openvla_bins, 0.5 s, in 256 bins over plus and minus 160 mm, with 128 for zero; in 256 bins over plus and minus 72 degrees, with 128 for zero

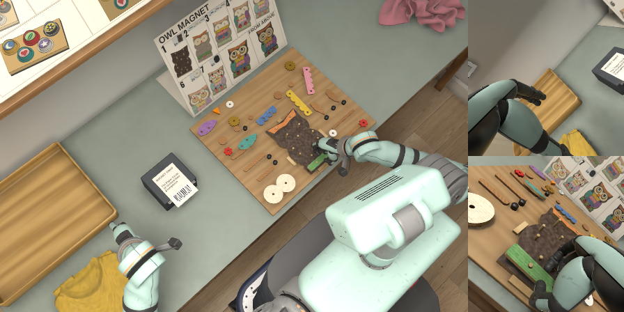R 266 6 1521, -7 49 87, -68 -66 32, 8, tips 14 24 91, 15 52 91, 6 37 56. L -234 198 1146, -2 38 93, 67 69 -27, 81, tips 13 10 103, 18 -89 104, 3 -90 105. Base. Camera 1431, 2 -38 -93

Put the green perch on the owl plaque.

128 129 131 128 130 127 38 128 125 128 128 132 129 128 128 128 128 128 128 128 128 128 255 128 128 128 128 128 128 128 128 128 128 128 128
